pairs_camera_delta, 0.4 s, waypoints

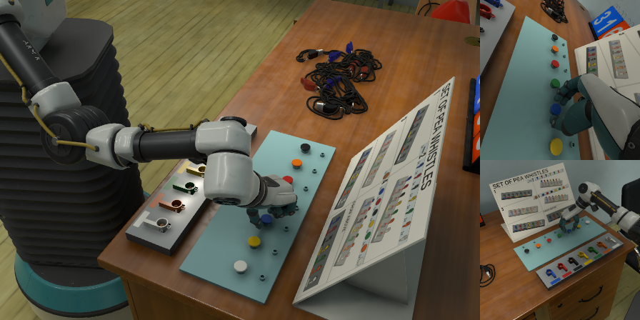R 53 113 889, 3 72 69, 72 -50 49, 27, tips 15 26 124, 24 68 125, 6 68 125, -10 40 66, -22 39 60. Camera 701, 0 -75 -66

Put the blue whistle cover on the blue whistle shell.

position x=-1 y=+1 z=+1 rotation rx=+0.1 ry=-0.8 rz=-0.6 grip=-11 thumb thumb_x=+0 thumb_y=+6 thumb_z=+0 index index_x=+0 index_y=-7 index_z=+0 middle middle_x=+0 middle_y=-7 middle_z=+0 ring ring_x=+0 ring_y=+0 ring_z=+0 little little_x=+0 little_y=+0 little_z=+0
